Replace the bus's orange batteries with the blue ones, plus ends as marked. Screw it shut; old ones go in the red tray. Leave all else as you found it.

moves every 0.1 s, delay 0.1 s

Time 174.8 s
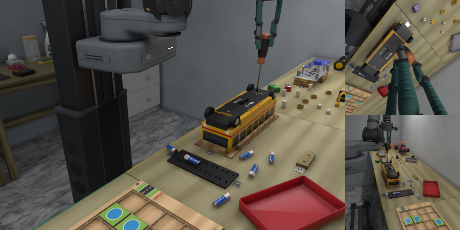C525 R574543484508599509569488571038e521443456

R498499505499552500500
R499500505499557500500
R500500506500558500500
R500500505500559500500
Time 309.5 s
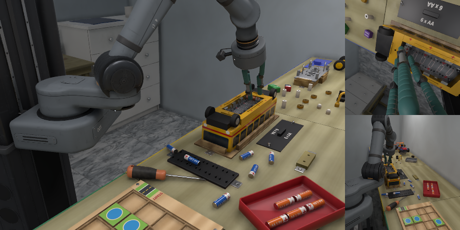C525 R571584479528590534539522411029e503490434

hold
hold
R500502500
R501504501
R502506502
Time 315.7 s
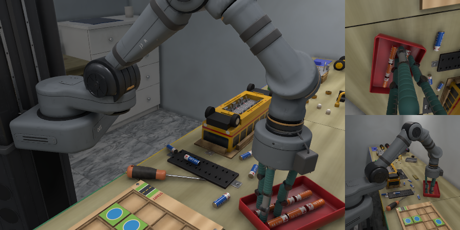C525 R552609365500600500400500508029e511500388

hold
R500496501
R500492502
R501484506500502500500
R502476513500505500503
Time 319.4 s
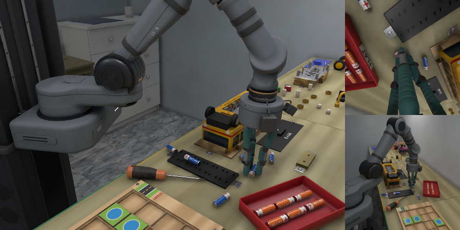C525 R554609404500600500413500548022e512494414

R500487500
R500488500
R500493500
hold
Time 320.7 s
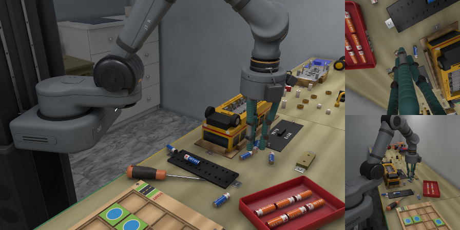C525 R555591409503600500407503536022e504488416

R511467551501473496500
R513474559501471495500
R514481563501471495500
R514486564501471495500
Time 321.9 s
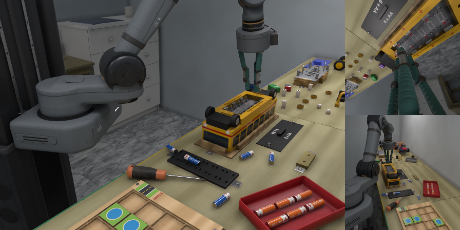C525 R570578478517597515437523426022e505490445

R500507500
hold
hold
R500500500
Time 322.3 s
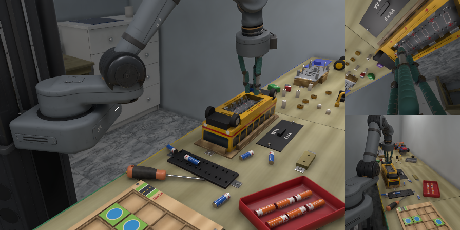C525 R570581478518597517439524424022e505491445

hold
R500503500
R500507501
R501511501
R501513501
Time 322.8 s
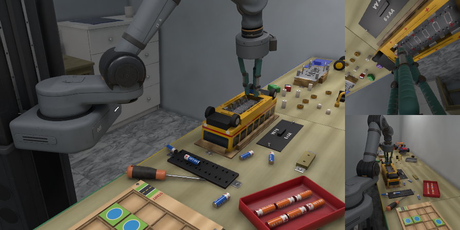C525 R570583479517597517439524425022e506491446

R500512500
R499510500
R499507500
R499505500500500500510
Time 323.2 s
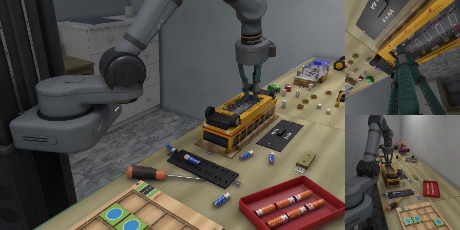C525 R570587479518597517439524425022e507492446

R500504500500500500506
hold
hold
hold
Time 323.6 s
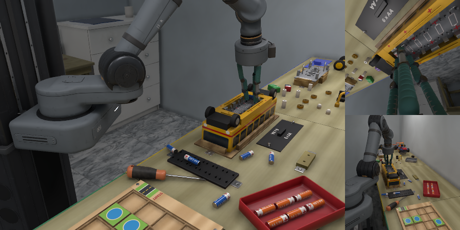C525 R570587479518597517439525425028e507492446

hold
R500500500
R499496499499500501500
R500493500496500503500
R501491501494500506472
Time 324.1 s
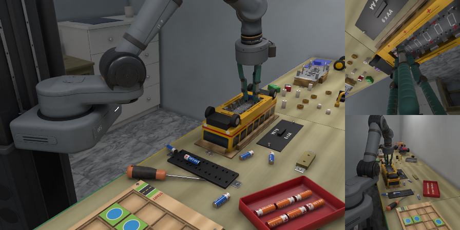C525 R570587478517597516439523424028e507492446

R502494503492500509500
R504498503490500510500
R504500504491500508500
R502500503494500506500
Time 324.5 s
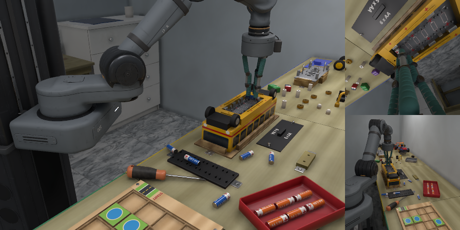C525 R571584480504600504437506423011e514499453

R500502501497500503500
R500506500
R500507500
R500507500
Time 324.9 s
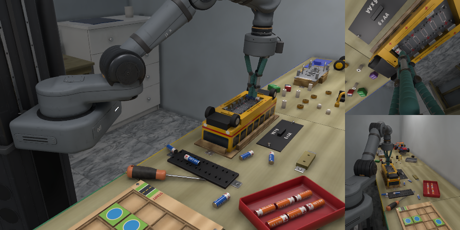C525 R571586480500600500437500423002e518504457

R500508500
R500508500
R500509501
R501510501
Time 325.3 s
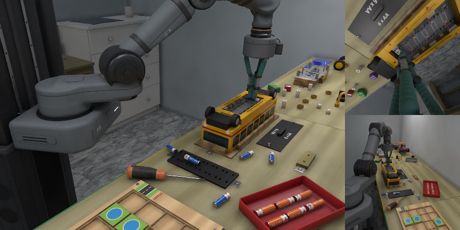C525 R571587480501600500437501423002e518504457

R501510501
hold
hold
R501503501
R501499500500502500500
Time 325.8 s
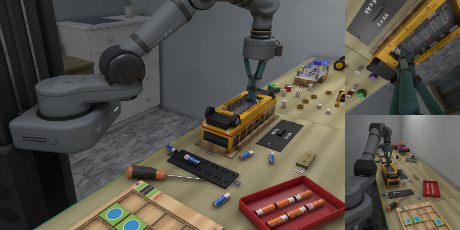C525 R571588480500600500437500423002e518505457

R501493492500507500500
R500487481500513500530
R500486466500521500500
R501489454500527500500
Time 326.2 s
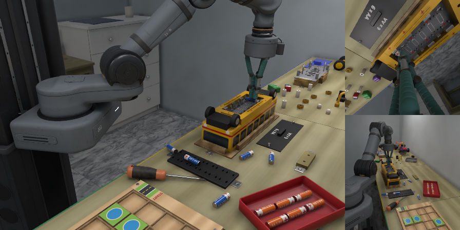C525 R571584475500600500427500432006e516501452

R501494444500531501500
R500499440500531501500
R500503438499531500500
R500505438499531500500
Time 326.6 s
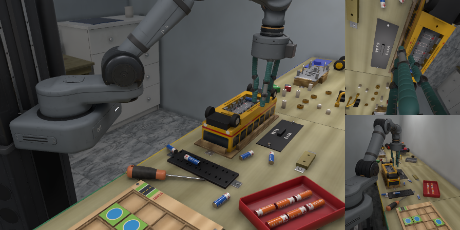C525 R571582450500600500404500471032e515496438

R500511441500531500500
R500517447500530500500
R500522459499526500500
R500524471499520500500
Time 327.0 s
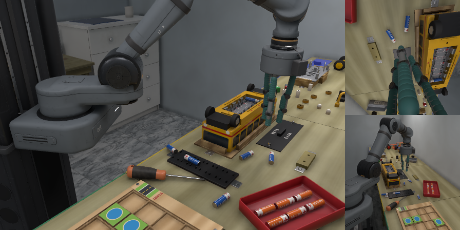C525 R571588426500600501401500517032e516497426

R500520485499511500500
R500514494500505500500
R499507500
hold
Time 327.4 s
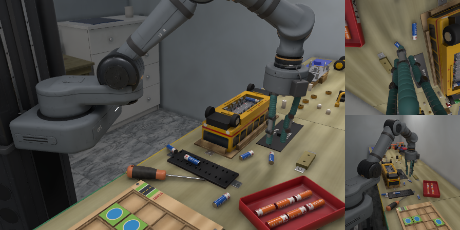C525 R571596420500600501405499532032e518498424

hold
hold
R500507500
R500515499
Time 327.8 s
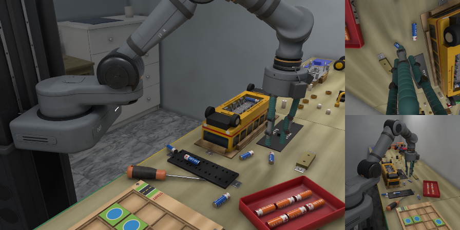C525 R571596420500600500405500531032e518498424

R499523499500499500500
R499526499
R499523499
R500516500
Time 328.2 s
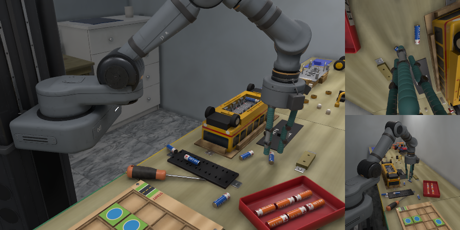C525 R571604420500600500405499530032e521501424

R500510500
R500506500
hold
hold
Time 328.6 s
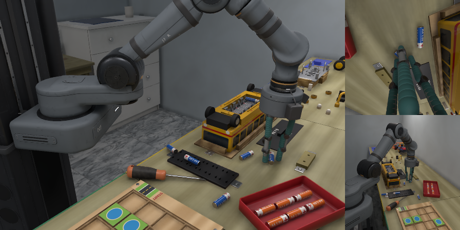C525 R571610420500600500405500530032e522503424

R500500500500500500468
hold
hold
hold
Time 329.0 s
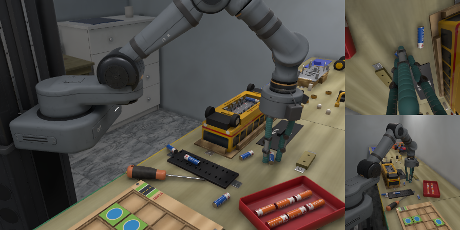C525 R571610420500600500405500530024e522503424

hold
hold
hold
hold
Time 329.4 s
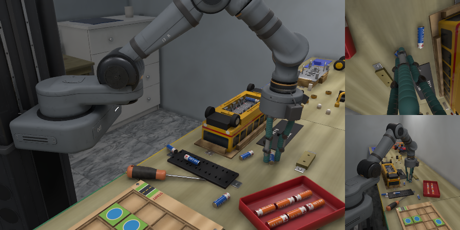C525 R571610420500600500405500530023e522503424

R500499500
R500494500
R500489500
R500487500
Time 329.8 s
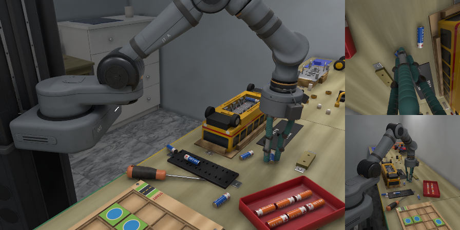C525 R571608420500600500405500531022e522502424

R500488500
R500493500
R500498500
hold
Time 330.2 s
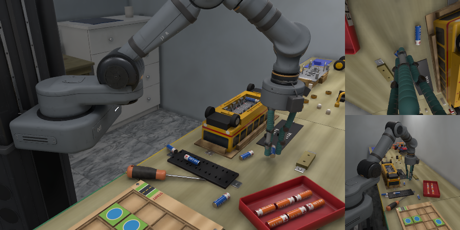C525 R571604420500600500405500530022e520501424

hold
R499493501499497500500
R498485503499494501500
R494473510499487504500
R490464516498480506500
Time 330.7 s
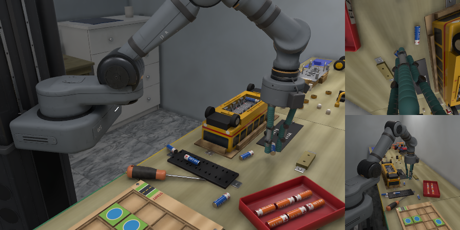C525 R570601420499600500404500526022e519500425

R484460526497471508500
R478462536496464511500
R472470544495459513500
R470479548495457514500
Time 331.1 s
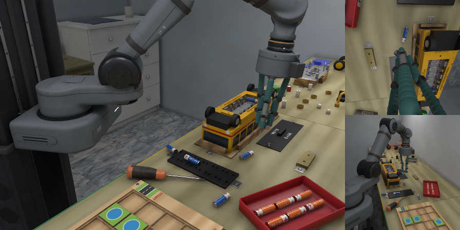C525 R562584433488599491403487480022e514496436

R471489545496460513500
R475497539497465512500
R483502527498474510500
R490503516498484507500
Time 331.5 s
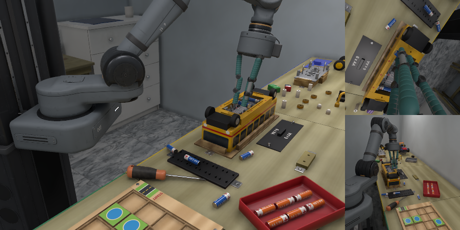C525 R552580449481596478428471437022e512496448

R495503506499493503500
hold
R500499500501500500500
hold
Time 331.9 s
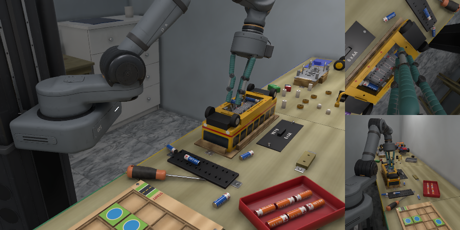C525 R549581454479594473440466427022e512497452

hold
R500503500
R499507500
R499510500
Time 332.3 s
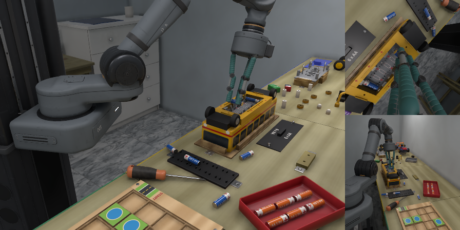C525 R550581454479594474440466427022e513498452

R499512500
R500511500
R500509500
R500507500
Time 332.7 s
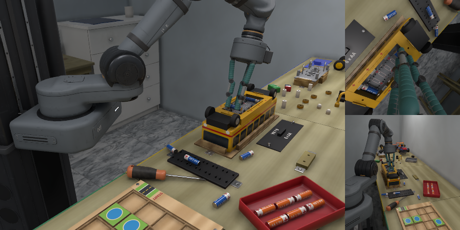C525 R549586454478594474440466427022e514499453

R500506500
R500506500
R500505500500500500510
R500503500500500500506
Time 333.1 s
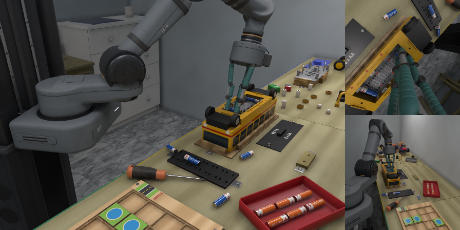C525 R549588454479594474440466427022e514499453

hold
hold
hold
hold
R501499501
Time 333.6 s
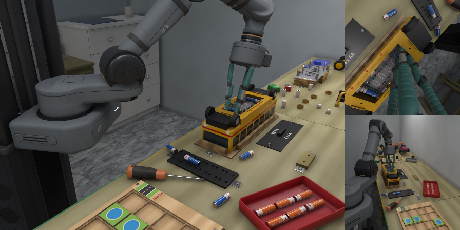C525 R549588454479594473440466427028e514499453

R502495502
R503491502503500498500
R502490502506500496472
R500494500509500493500
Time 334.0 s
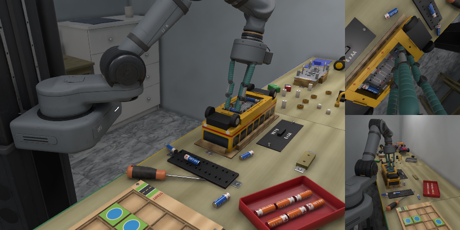C525 R550585455481596477440470426028e512497451

R499498499511500491500
R499499499512500490500
R499498499512500490500
R500498499510501493500
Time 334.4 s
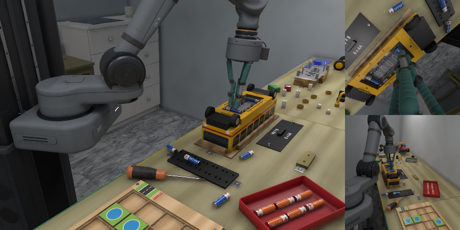C525 R550584454493599491437489423004e505490444

R500500499507500495500
R500503499504500497500
R500505500
R500506500
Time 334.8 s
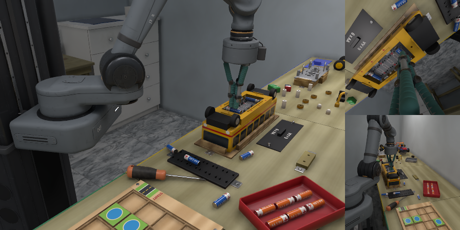C525 R550585454501600500437501423002e499486438

R500507500
R500506500
R500506500
R500505500
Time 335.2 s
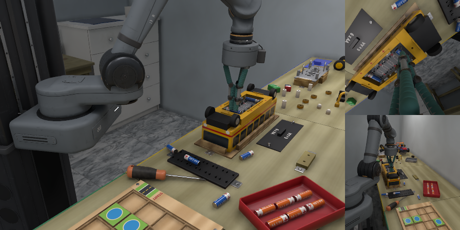C525 R550587454501600500436501423002e500486438

R500506500
R500508500
R501508501
R501506501
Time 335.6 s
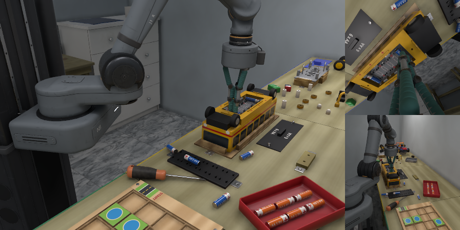C525 R549588454501600500436500423002e500487438

hold
hold
R500501501
R500496501
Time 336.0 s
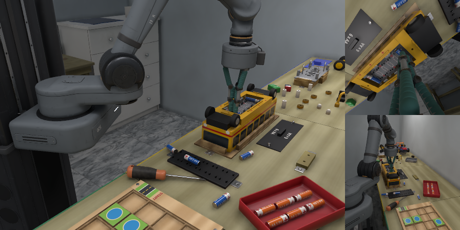C525 R549588454501600500436501423002e500487438

R497486499499501501500
R491476495498503500530
R479474490497506499500
R466478484496508499500
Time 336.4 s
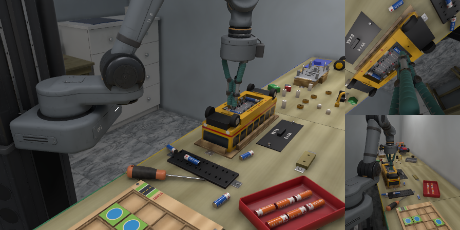C525 R547581453501600498434499425006e497485438

R454487478496510499500e456486483
R446495474495512499500
R442502471495512498500
R443507473496511498500
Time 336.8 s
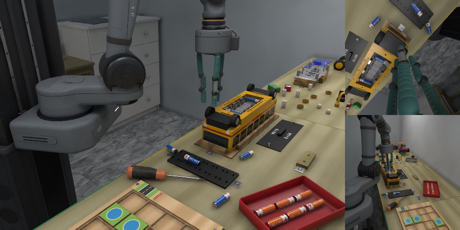C525 R527576443503600492423498436032e478479431

R451510476496510498500
R461510480497508499500e467504482
R472509486498506500500e485503473
R480508490499504500500e499501470
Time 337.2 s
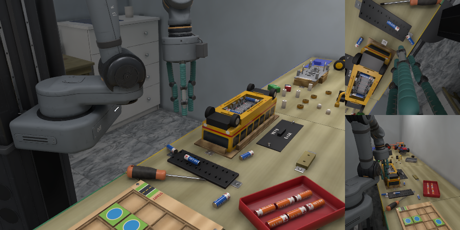C525 R507580434506599488415499447032e457479423

R485508492499503500500e506499473
R488509494499503500500e511497476
R490513495500503500500e516497481
R492516495500503499500e516497488
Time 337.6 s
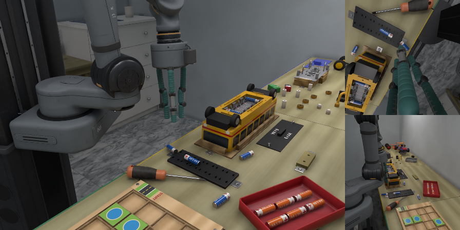C525 R501584431507599486413499451032e458479411

R493519497e515498497
R495520499501501500500e514499504
R497518500501501500500e511501506
R499513500e508502505
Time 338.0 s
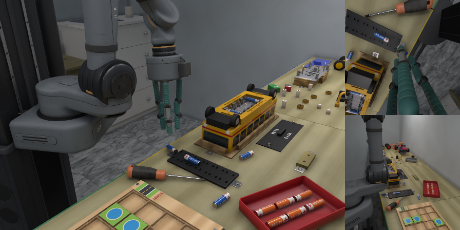C525 R499592430507599485411500454032e465478410

R500507500
hold
hold
hold
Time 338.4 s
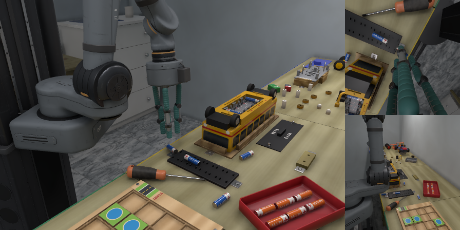C525 R499595430508599486411500454032e467479411

R500505501498501502500
R500511503497501504500
R501518505496501506500
R501522504497501506500e526513525
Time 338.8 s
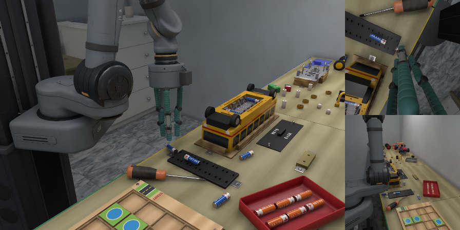C525 R499599431502598482411494455032e473480418

R501520502498501504500e519512517
R500516500e510512508
R500511499e505507504
R500508498e502504500
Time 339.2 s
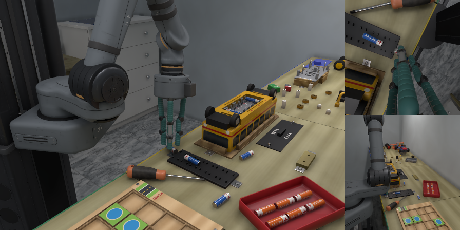C525 R499606431498598480411489456032e479484423

R500506499e501504500
R500504499e500504499
R500502500
hold
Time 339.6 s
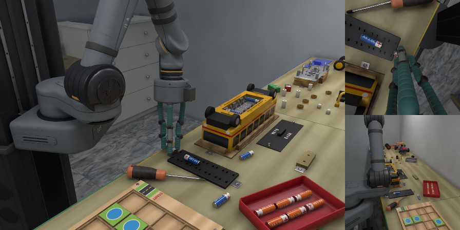C525 R499609431498598480411490456032e480486424

hold
R500500500500500500468
hold
hold
hold
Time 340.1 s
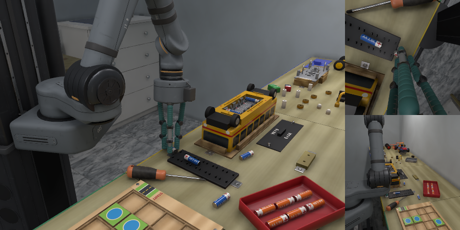C525 R499609431498598480411490456024e479486423

hold
hold
hold
hold
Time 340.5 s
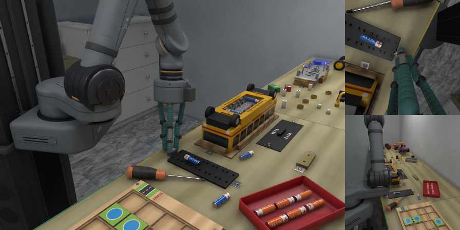C525 R499609431498598480411490456022e479486423

R500499500
R500494500
R500489500
R500488500
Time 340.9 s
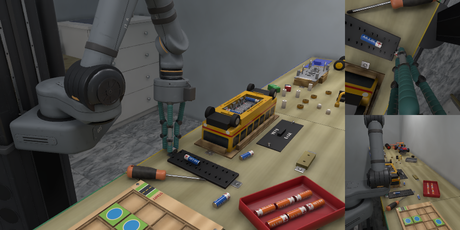C525 R499607431499598480411490456022e478485422

R500489500
R500493500
hold
R500500500
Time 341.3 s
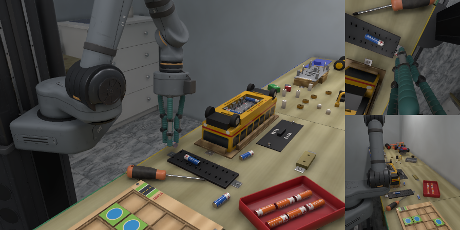C525 R499603431498598480411490456022e476484420

hold
R500499500
R500493500
R502484501499499500500
R507472504499497501500
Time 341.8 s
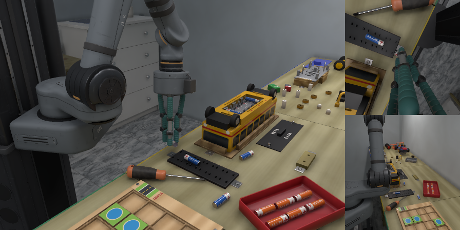C525 R499602431498598480411490456022e476483419

R514462508499495502500
R525458514498493503500
R536458519498491503500
R546466525498490504500
